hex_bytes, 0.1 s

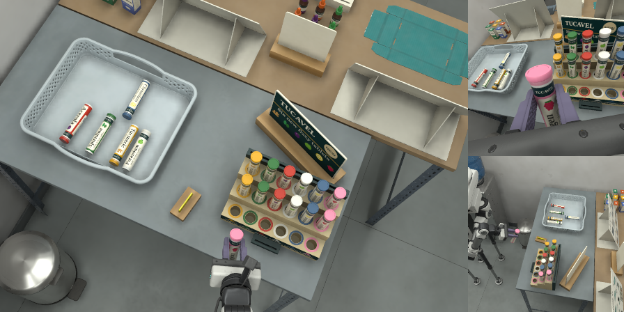R 93 1290 281, 2 53 85, 100 6 -6, 28. Base. Camera 2494, 7 93 37, 100 -7 0

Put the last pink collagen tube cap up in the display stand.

7B892C81E7B686C81AFFF800800800
